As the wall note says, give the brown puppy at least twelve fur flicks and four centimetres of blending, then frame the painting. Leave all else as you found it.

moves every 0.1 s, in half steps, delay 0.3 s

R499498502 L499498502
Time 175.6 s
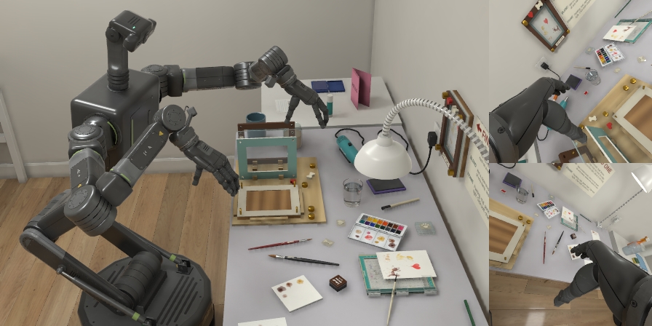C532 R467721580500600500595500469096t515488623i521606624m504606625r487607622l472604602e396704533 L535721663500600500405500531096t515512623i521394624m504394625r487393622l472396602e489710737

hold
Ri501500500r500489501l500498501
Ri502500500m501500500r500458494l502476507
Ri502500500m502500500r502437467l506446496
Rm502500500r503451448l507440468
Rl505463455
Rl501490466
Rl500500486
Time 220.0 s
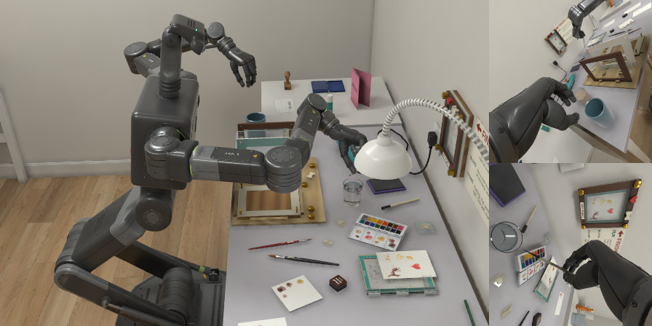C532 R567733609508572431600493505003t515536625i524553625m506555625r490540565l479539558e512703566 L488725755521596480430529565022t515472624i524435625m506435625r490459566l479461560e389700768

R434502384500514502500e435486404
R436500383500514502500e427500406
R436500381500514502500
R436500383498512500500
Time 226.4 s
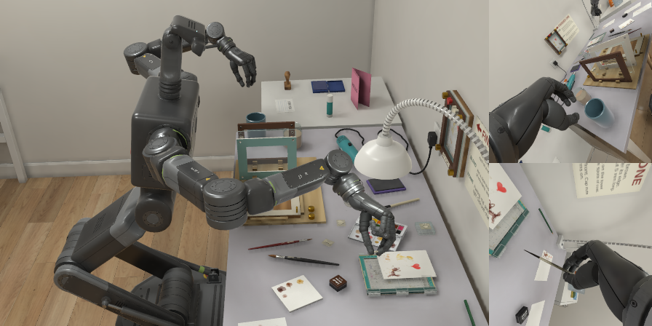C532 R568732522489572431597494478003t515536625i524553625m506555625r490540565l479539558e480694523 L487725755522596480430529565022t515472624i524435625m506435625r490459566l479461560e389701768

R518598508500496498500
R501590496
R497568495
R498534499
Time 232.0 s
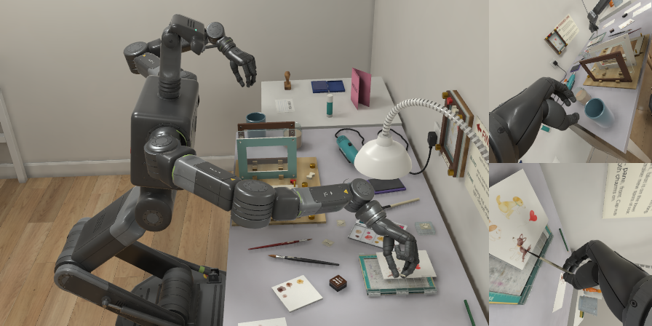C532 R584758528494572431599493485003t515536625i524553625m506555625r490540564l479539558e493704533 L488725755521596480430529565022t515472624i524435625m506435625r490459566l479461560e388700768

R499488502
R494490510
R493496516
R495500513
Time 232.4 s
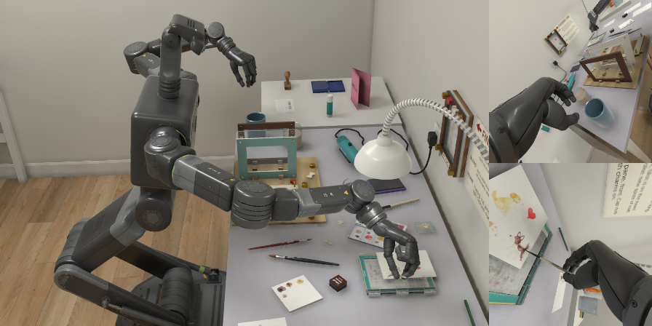C532 R584758527494572431599493485003t515536625i524553625m506555625r490540564l479539558e493704533 L488725755521596480430529565022t515472624i524435625m506435625r490459566l479461560e388700768

R498502509
R498506500
R499508494
R500506490
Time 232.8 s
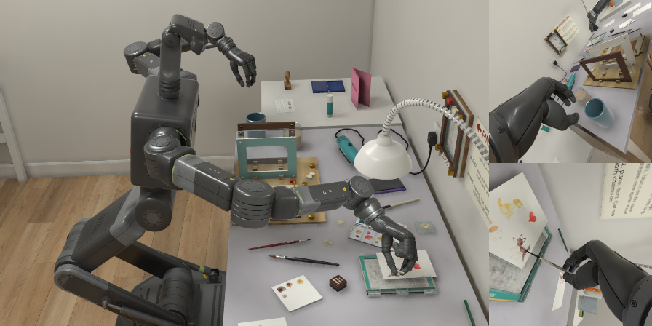C532 R583757530495572431599493485003t515536625i524553625m506555625r490540564l479539558e493704533 L487725755521596480430529565022t515472624i524435625m506435625r490459566l479461560e388700768

R500502490
R500498492
R498498492
R500498492
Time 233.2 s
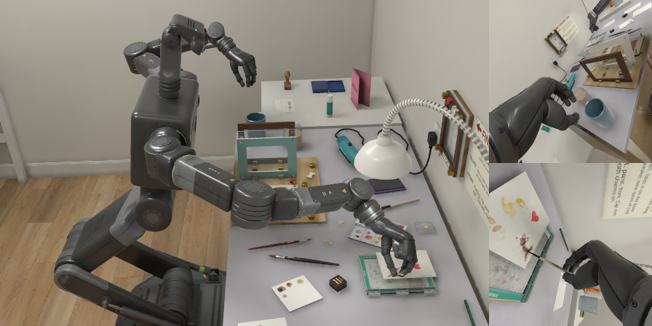C532 R583759529495572431599493485003t515536625i524553625m506555625r490540564l479539558e493704533 L488725755521596480430529565022t515472624i524435625m506435625r490459566l479461560e388700768

R501498494
R501494496
R500490500
R500486500
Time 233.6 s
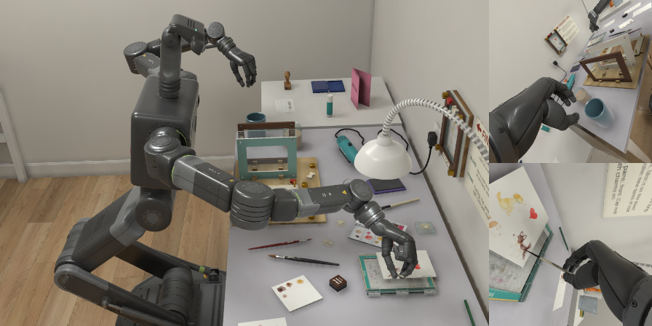C532 R583759527494572431599493485003t515536625i524553625m506555625r490540564l479539558e492704532 L487725755521596480430529565022t515472624i524435625m506435625r490459566l479461560e388700768

R498486500
hold
R500496500
hold
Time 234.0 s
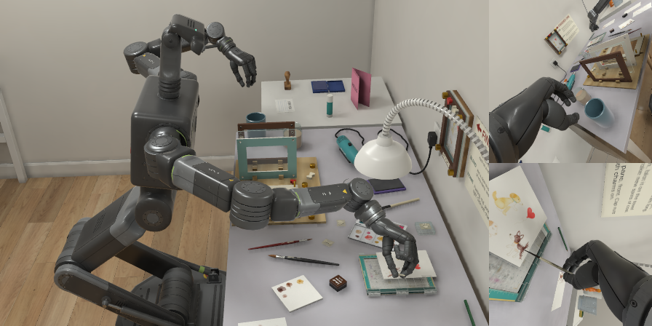C532 R583757527494572431599493485003t515536625i524553625m506555625r490540564l479539558e492704532 L488725755521596480430529565022t515472624i524435625m506435625r490459566l479461560e388700768

hold
hold
hold
hold
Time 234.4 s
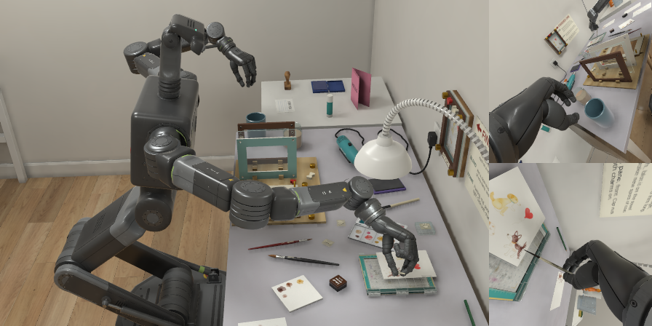C532 R583756527495572431599493485003t515536625i524553625m506555625r490540564l479539558e492704532 L487725755521596480430529565022t515472624i524435625m506435625r490459566l479461560e388700768

R501506498
R503512495
R503512493
R503508493
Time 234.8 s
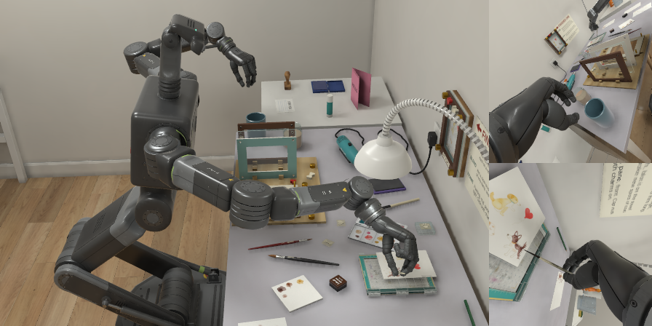C532 R583756527494572431599493485003t515536625i524553625m506555625r490540564l479539558e492704532 L487725755521596480430529565022t515472624i524435625m506435625r490459566l479461560e388700768

R503504493
R503502495
R505500497
R506498499
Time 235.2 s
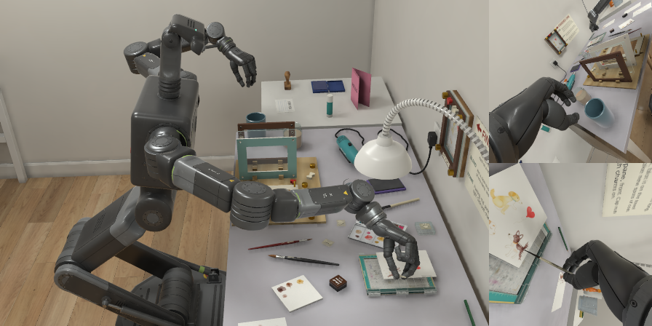C532 R584758526494572431599493485003t515536625i524553625m506555625r490540564l479539558e492705532 L488725755521596480430529565022t515472624i524435625m506435625r490459566l479461560e388700768

R506498499
R506498499
R506500499
R506498499
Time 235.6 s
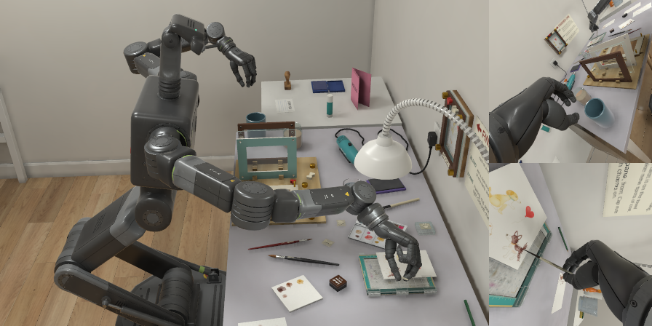C532 R585759526494572431599493485003t515536625i524553625m506555625r490540564l479539558e493705533 L488725755521596480430529565022t515472624i524435625m506435625r490459566l479461560e388700768

R506498499
R506498501
R504494501
R498490500
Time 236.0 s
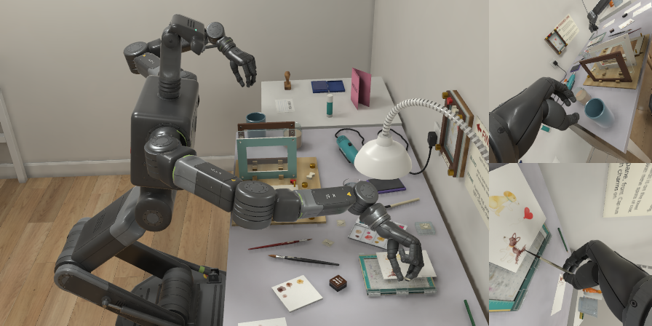C532 R586759526494572431599493485003t515536625i524553625m506555625r490540564l479539558e494705534 L488725755521596480430529565022t515472624i524435625m506435625r490459566l479461560e388700768

R484490502e491486490
R470494503
R476498503
R490502502
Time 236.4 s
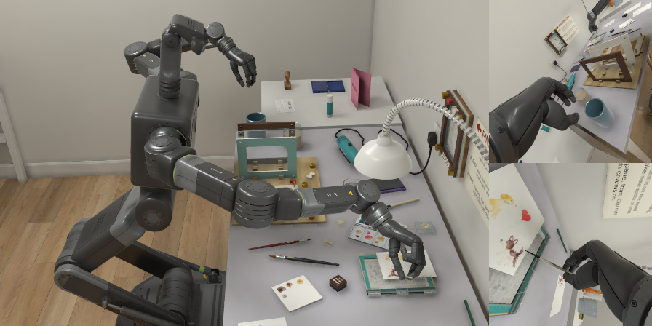C532 R587758526495572431599493485003t515536625i524553625m506555625r490540564l479539558e494705534 L488725755521596480430529565022t515472624i524435625m506435625r490459566l479461560e388700768

R498508500
R499508496500500502500
R497504495
R495500497
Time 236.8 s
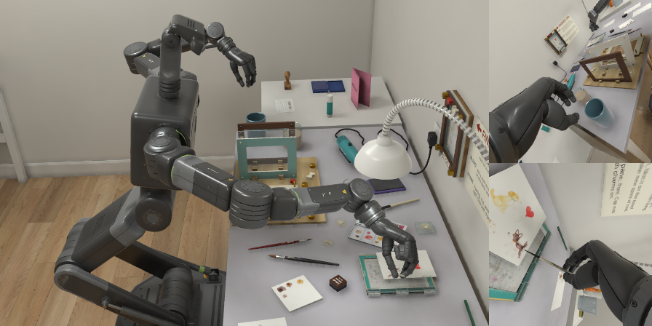C532 R583757527495572431599493485003t515536625i524553625m506555625r490540564l479539558e492703532 L487725755522596480430529565022t515472624i524435625m506435625r490459566l479461560e389700768

R492500500
R491498498
R493498497
R493498497
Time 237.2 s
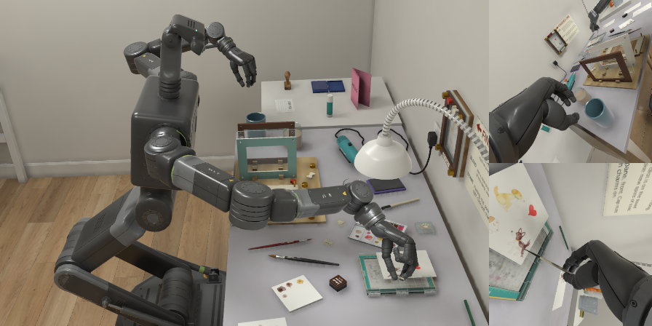C532 R582759526494572431599493485003t515536625i524553625m506555625r490540564l479539558e491704532 L488725755521596480430529565022t515472624i524435625m506435625r490459566l479461560e389700768

R493498497
R495498495
R495498495
R495498495
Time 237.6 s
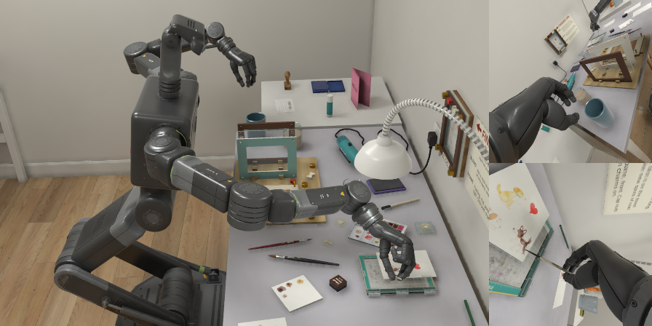C532 R581759526494572431599493485003t515536625i524553625m506555625r490540564l479539558e490704530 L487725755521596480430529565022t515472624i524435625m506435625r490459566l479461560e388700768

R496494499
R498490500
R498486500
R500488498
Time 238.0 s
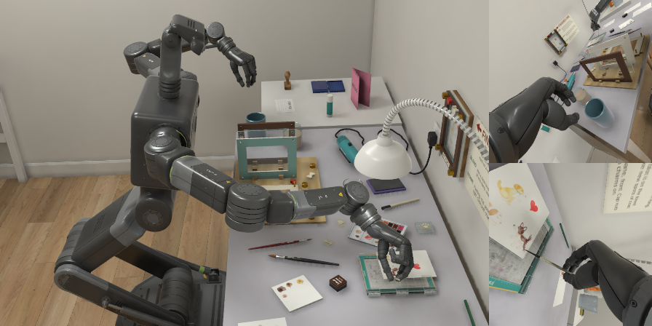C532 R580759525494572431599493485003t515536625i524553625m506555625r490540564l479539558e489704530 L487725755521596480430529565022t515472624i524435625m506435625r490459566l479461560e389700768

R500492498
hold
hold
hold
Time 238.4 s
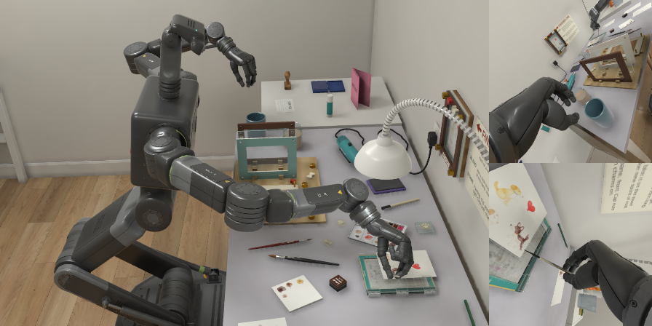C532 R579757525494572431599493485003t515536625i524553625m506555625r490540564l479539558e489703529 L487725755521596480430529565022t515472624i524435625m506435625r490459566l479461560e389700768

hold
hold
hold
R496492484523508495500
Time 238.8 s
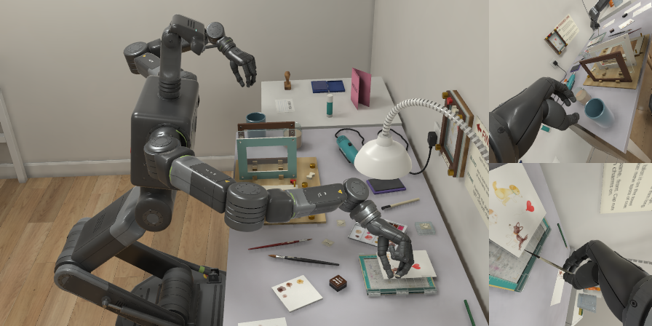C532 R579756525494572431599493485003t515536625i524553625m506555625r490540564l479539558e489703529 L487725755521596480430529565022t515472624i524435625m506435625r490459566l479461560e389700768

R493490469549516491500
R488500456565520487500
R487522452571520486500e450508462
R486538450575522485500e453514466
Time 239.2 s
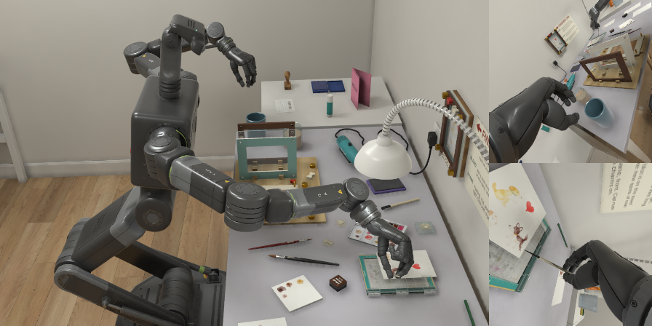C532 R579756525494576435598493483003t515536625i524553625m506555625r490540564l479539558e488703528 L488725755521596480430529565022t515472624i524435625m506435625r490459566l479461560e388700768

R487550454569522486500
R490566467549516489500
R496574482527508494500
R499558494
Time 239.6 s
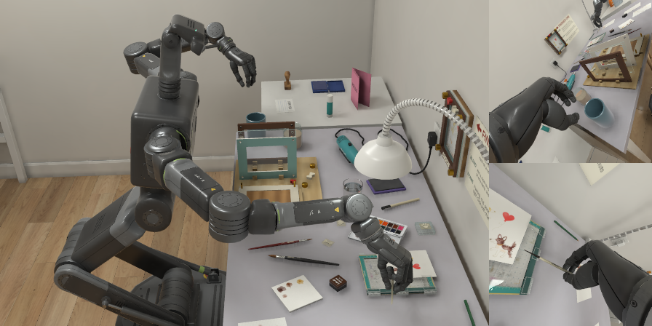C532 R577759518495596473594495467003t515536625i524553625m506555625r490540564l479539558e478705521 L487725755522596480430529565022t515472624i524435625m506435625r490459566l479461560e389701768

R500532498t501502500i500499500
R500510502500500498500t500501500m500499500
Rt500499500i500501500m500501500
Rt500499500m500502500
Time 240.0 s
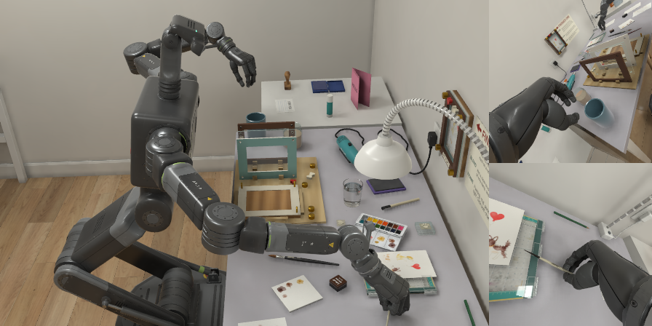C532 R575774513501600504591501458003t515536625i524553625m506555625r490540564l479539558e476711519 L487725754522596480430529565022t515472624i524435625m506435625r490459566l479461560e389701768

Rt500498500i500502500m500503500
Rt500497500i500503500m500503500
Rt500496500i500508500m500505500r500500501
Rt500498500l500500501
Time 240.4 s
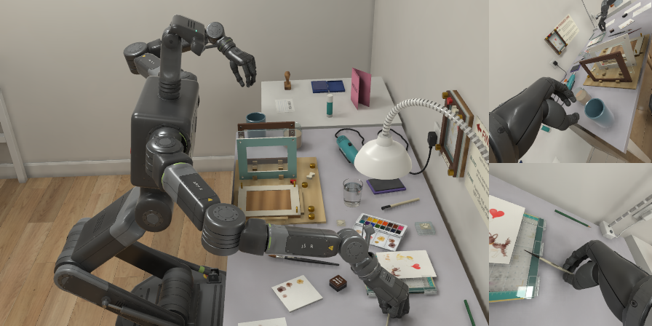C532 R576776513502600504591500458005t515535625i524554626m506556625r490540564l479539558e475711519 L487725754522596480430529565022t515472624i524435625m506435625r490459566l479461560e389701768

hold
hold
Rr500500501
R500500500
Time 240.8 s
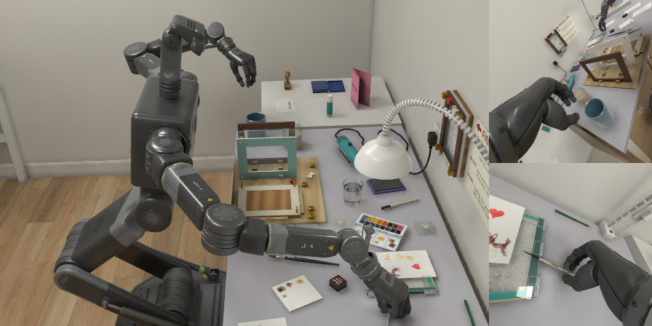C532 R576776513502600504591500458014t515531625i524561625m506561625r490540565l479539559e475711519 L487725754522596480430529565022t515472624i524435625m506435625r490459566l479461560e389701768

hold
hold
hold
hold
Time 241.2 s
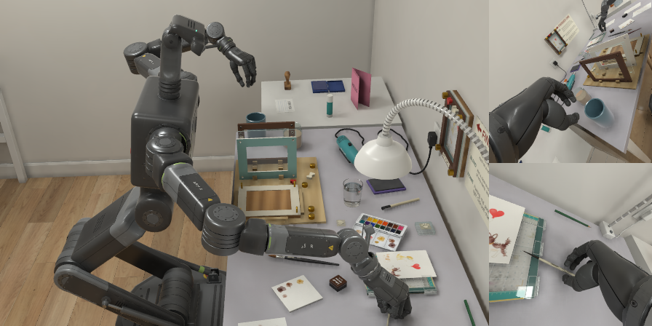C532 R576776513502600504591500458016t515531625i524562626m506562625r490540566l479539559e475711519 L487725754522596480430529565022t515472624i524435625m506435625r490459566l479461560e389701768

hold
Rt501500499
hold
hold
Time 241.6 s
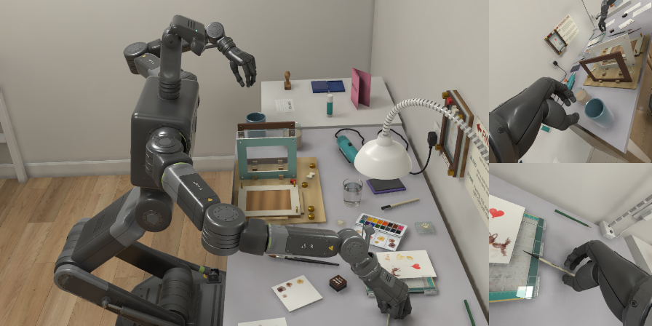C532 R576776513501600504591500458016t515531625i524562626m506562625r490540566l479539559e475711519 L487725754522596480430529565022t515472624i524435625m506435625r490459566l479461560e389701768

hold
hold
R500462502t500494501i500506500m500507501
R499424502t500488501i500512500m500512501
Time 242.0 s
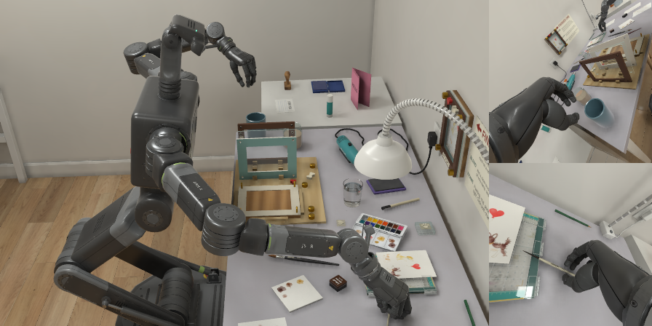C532 R576776513501600504591500458015t515532624i524562626m506562625r490540566l479539559e475711519 L487725754522596480430529565022t515472624i524435625m506435625r490459566l479461560e389701768

R490400509501500504500t500484500i500516500m500516500e488460491
R474400520502498510500t500484500i500515500m500515500
R448424543503492520500
R431454555502490526500m500505500
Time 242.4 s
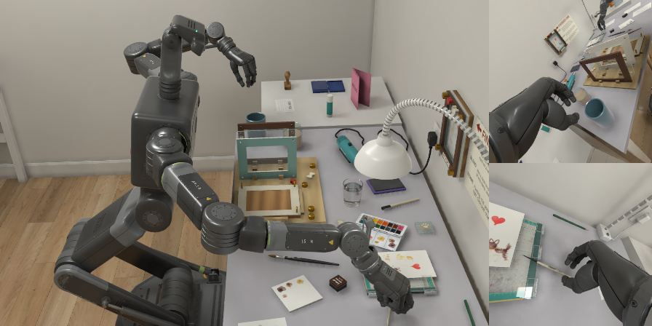C532 R576769514502600504591500458027t515526625i524568626m506568626r490540566l479539559e475709519 L488725754521596480430529565022t515472624i524435625m506435625r490459566l479461560e389701768

R450480540503494520500
R481494515
hold
hold
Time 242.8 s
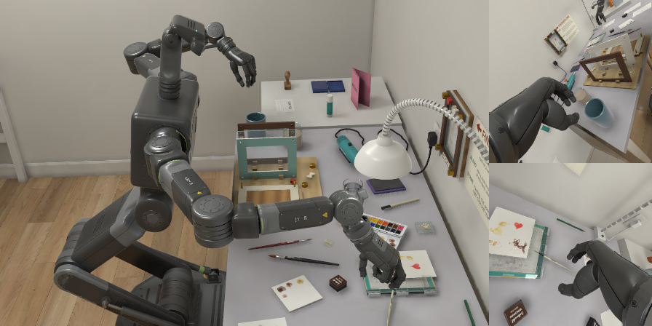C532 R566753521490599505592511461057t515511625i524583626m506583626r490540566l479539559e470702516 L487725755522596480430529565022t515472624i524435625m506435625r490459566l479461560e389701768

hold
hold
B500498504
B500491515
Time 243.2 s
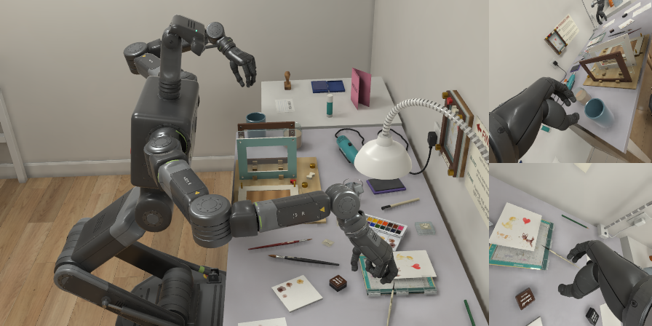C532 R563752523486599506591515462058t515510625i524583626m506584626r490540566l479539559e470702516 L487725754521596480430529565022t515472624i524435625m506435625r490459566l479461560e389701768

B500482532
B501472547
B502465559
B502460567
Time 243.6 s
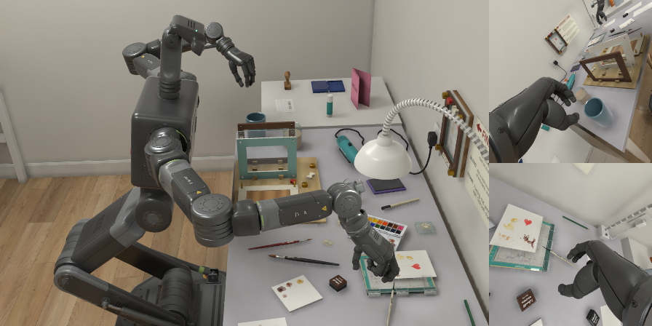C532 R565752525486599505592515464058t515510625i524583626m506584626r490540566l479539559e472702515 L486726755522596480429530564022t515472624i524435625m506435625r490459566l479461560e386701766

B502459571
B502461568
B502465562
B502470553
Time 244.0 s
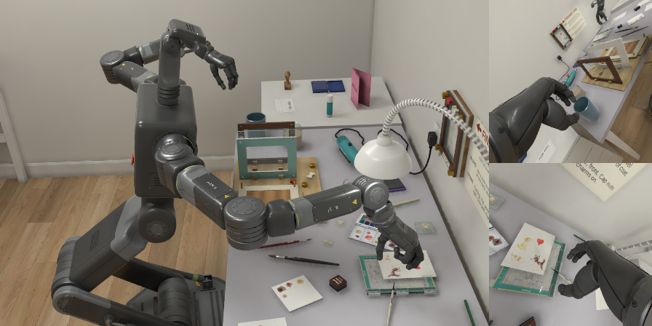C532 R584752536485599503597515479058t515510625i524583626m506584626r490540566l479539559e493702512 L467725749525596484420529552022t515472624i524435625m506435625r490459566l479461560e368701745

B501478538
B501487522
hold
hold
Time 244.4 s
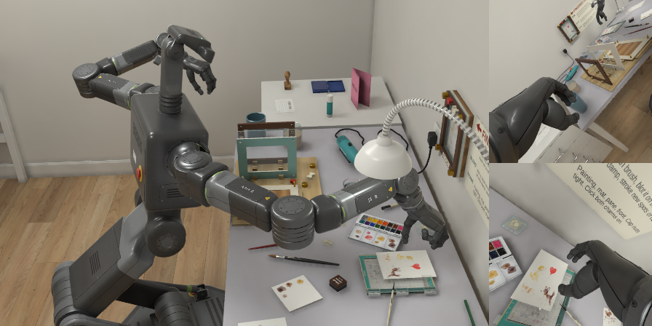C532 R601752551485599501599515496058t515510625i524583626m506584626r490540566l479539559e518702512 L450725742527596489412529537022t515472624i524435625m506435625r490459566l479461560e351701719

hold
hold
hold
hold
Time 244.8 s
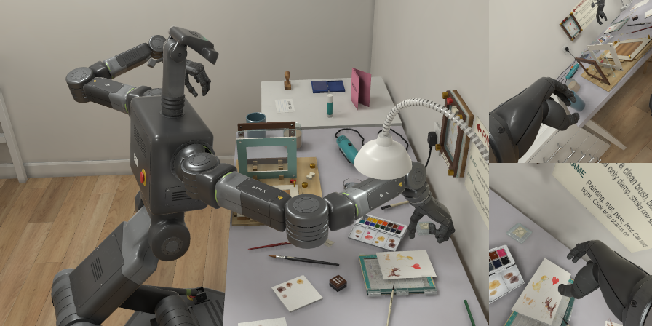C532 R606752556485599500599515501058t515510625i524583626m506584626r490540566l479539559e523702513 L445725739528596490410529532022t515472624i524435625m506435625r490459566l479461560e349701713

hold
hold
R500530498
R499558494
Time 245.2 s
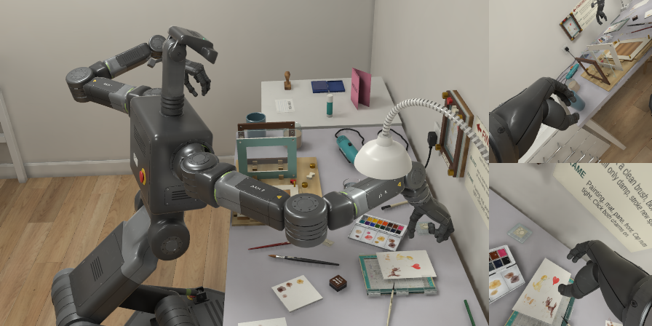C532 R606752556485599500599515501058t515510625i524583626m506584626r490540566l479539559e523702513 L445725739528596490410529533022t515472624i524435625m506435625r490459566l479461560e349701713

R498564492
R499546494
R500524498
R500508500
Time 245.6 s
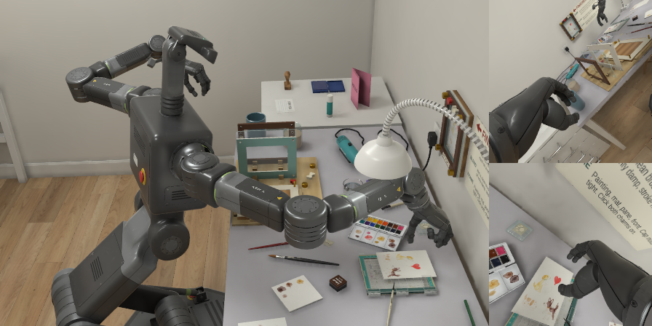C532 R606758556485599500599515501058t515510625i524583626m506584626r490540566l479539559e523704513 L445725739528596490410529533022t515472624i524435625m506435625r490459566l479461560e349701713

hold
hold
hold
hold
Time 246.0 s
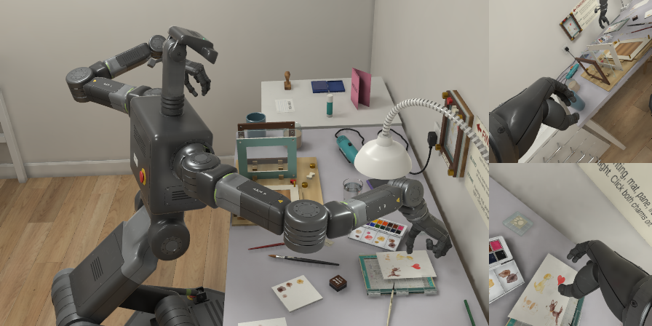C532 R606765555485599500599515501058t515510625i524583626m506584626r490540566l479539559e522706512 L445725739528596490410529533022t515472624i524435625m506435625r490459566l479461560e349701713

hold
R498528500
R499556502
R500556500
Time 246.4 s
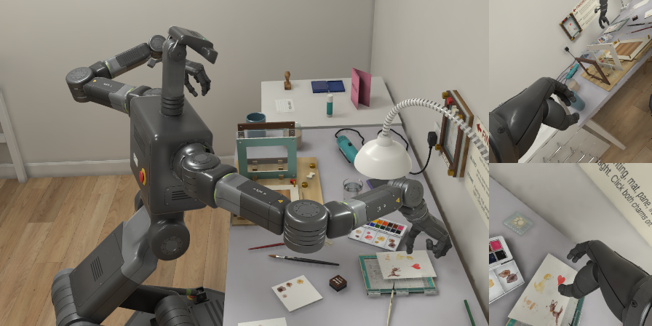C532 R606765555485599500599515501058t515510625i524583626m506584626r490540566l479539559e522706512 L445725739528596490410529533022t515472624i524435625m506435625r490459566l479461560e349701713

R502530500t500502500i500498500m500498500
R498510499t500506500m500497499r500500499
R496502501500500498500t500503500r499500500
R494498499500500490500t500503500i500499500
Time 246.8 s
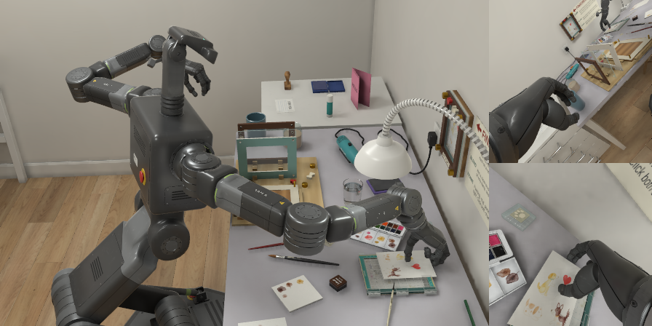C532 R605773555485599500599515501058t515510625i524583626m506584626r490540566l479539559e523709513 L445725739528596490410529533022t515472624i524435625m506435625r490459566l479461560e349701713

R494496499500500484500t500508499i499496499m500496499r500500498l500500499
R491496498499500480500t501514498i499493499m500493499r500500497l501500497
R491496498501500477500t501515498i499493499m500493499
R492496500501500479500t501513498i500493499m500494499r500500497l501501497
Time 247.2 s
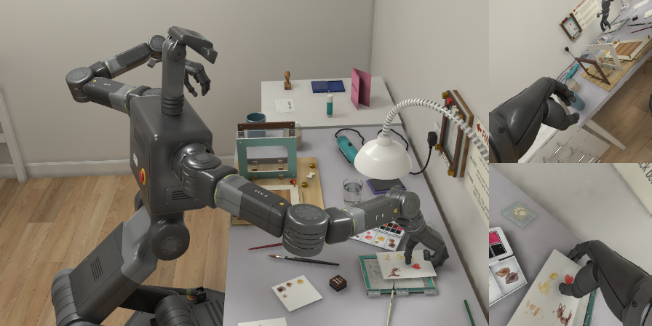C532 R605774555488599500599512501053t515513625i524581626m506581625r490540566l479539559e522709512 L445725739528596490410529533022t515472624i524435625m506435625r490459566l479461560e349701713

R492498500501500485500t500510499i500493500m500494500r500500497
R492498500500500490500t500507499i500494500m500494500l500500498
R492498502500500490500t500505499i500494500m500495500r500500497l500500498
R492498500500500492500t500506499i500494499m500495499l500500498
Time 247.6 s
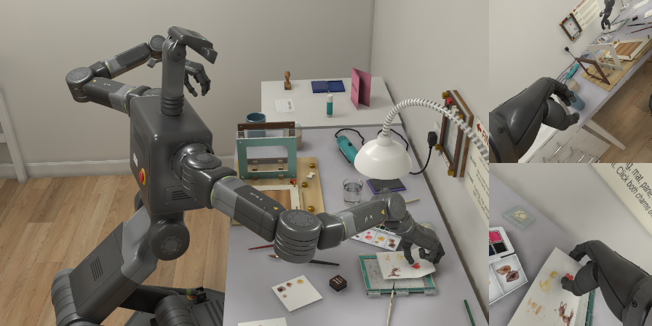C532 R604773555502600500600498501032t516527623i523574624m506573624r490540563l479540556e517709507 L445725739528596490410529533022t515472624i524435625m506435625r490459566l479461560e349701713

R494498499501500494500t500504500m500496500r500501497l500501498
R496498501501500496500t500501501i500497500m500498501l500501498
Rt500498501
Rr500502499
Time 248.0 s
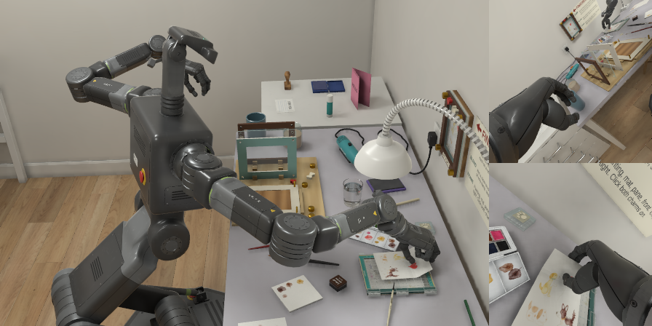C532 R602772555509600500600491501018t516534622i523567624m506566623r490540559l479540553e515709505 L445725739528596490410529533022t515472624i524435625m506435625r490459566l479461560e349701713

Rr500501501l501500501
R501500498499500502500i500499500l500500501
R506496499497500515500i500499500r500499500e515490513
R512492499499500531500t499496502i500502501m500501501r500499508l500498507
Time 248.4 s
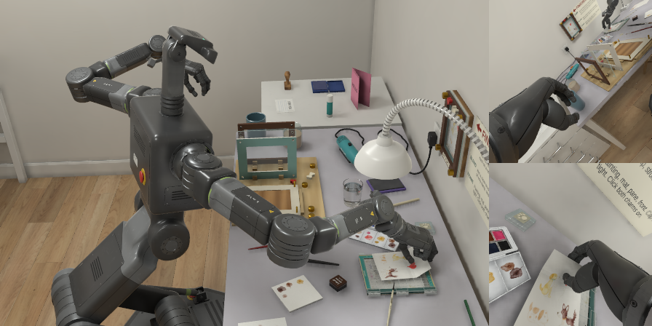C532 R602772556511599500599489501017t515533623i523566625m506564624r490541557l478541552e514709504 L445725739528596490410529533022t515472624i524435625m506435625r490459566l479461560e349701713

R516486500500500537500t500500501i500501500m500499500r500499507l501498506
R515486501499500539500t500501500i500499500m500499500r500500503l501499503
R515486501499500539500t500503499i500497499m500498499r500501498l500501498
R515488503499500539500i500498500m500499500l500501498
